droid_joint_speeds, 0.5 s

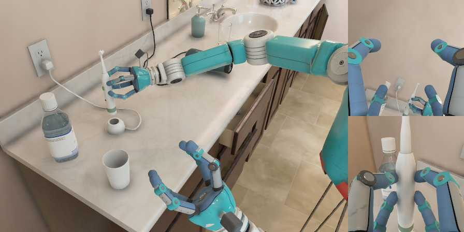R joints 25 74 -34 73 -142 -18 -4, 618 -561 188, 98 19 -1, 13 -69 -72, 30, tips 0 -21 122, 22 0 123, 0 22 123, -24 0 123. L joints 33 -2 -35 94 -125 -9 -53, 507 -91 324, 58 -58 58, -57 22 79, 89, tips 0 51 123, 52 0 123, 0 -51 123, -52 0 123. Torso joints 508. Camera 563 228 691, -14 -76 -63, -98 19 -1

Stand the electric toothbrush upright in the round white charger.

[0.00, -0.03, 0.00, -0.06, -0.01, -0.04, -0.02, 0.87, 0.000, 0.000, 0.000, 0.000, 0.000, -0.002, 0.000, 0.000, 0.000, 0.000, 0.000, 0.000, 0.00, 0.00, 0.00, -0.01, 0.00, 0.00, 0.00, 0.29, 0.000, 0.000, 0.000, 0.000, 0.000, 0.000, 0.000, 0.000, 0.000, 0.000, 0.000, 0.000, 0.000]
